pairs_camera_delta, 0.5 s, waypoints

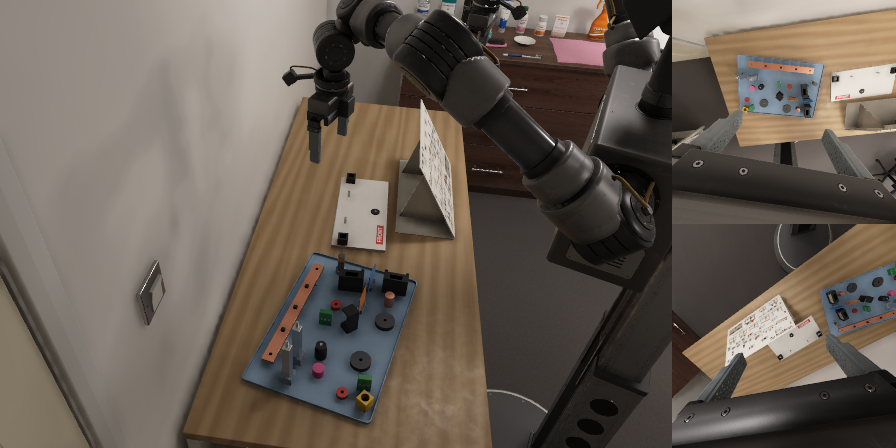R 347 -418 1360, -4 75 66, -46 57 -68, 110. L -14 -169 1128, -4 75 66, 46 -57 68, 110. Base. Camera 1952, 5 -75 -66

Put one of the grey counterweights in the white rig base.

R: position x=+3 y=+0 z=-3 rotation rx=+0.1 ry=-0.1 rz=+0.2 | L: position x=+3 y=+0 z=-3 rotation rx=+0.1 ry=-0.1 rz=+0.2 | base forward=+42 left=+0 turn_left=+0.3
